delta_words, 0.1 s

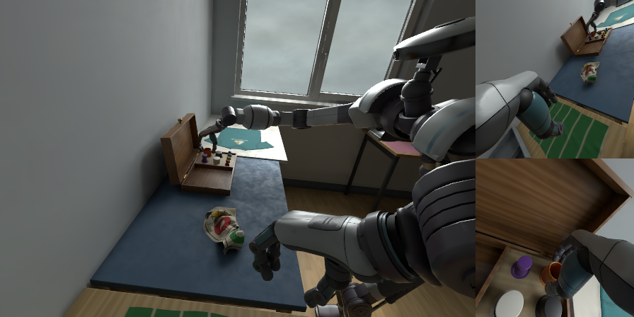R -143 556 1219, -1 100 0, -94 0 33, 55, tips 21 19 153, 30 95 155, 6 95 155. L 110 320 230, -6 100 5, 77 8 -64, 50, tips 21 -23 153, 30 -93 154, 6 -93 154. Base. Camera 1401, 3 44 90, 100 -7 0

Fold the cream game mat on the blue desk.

R up 2 close 1t501501500i500501500m500500500 L close 1t500500500i500500500 B500500500
